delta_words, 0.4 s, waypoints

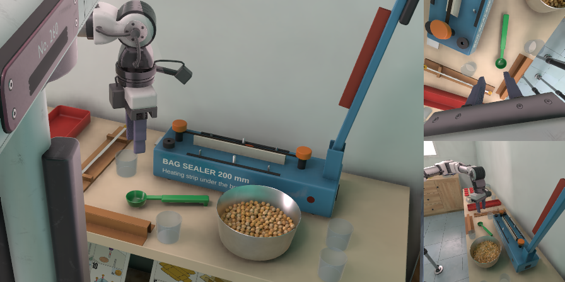R -103 578 934, 0 100 -1, 36 -1 -93, 40. Base. Camera 710, 3 52 85, 100 -7 0

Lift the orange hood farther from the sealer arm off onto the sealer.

R right 60 up 25 away 85 ccw 40 B500501500
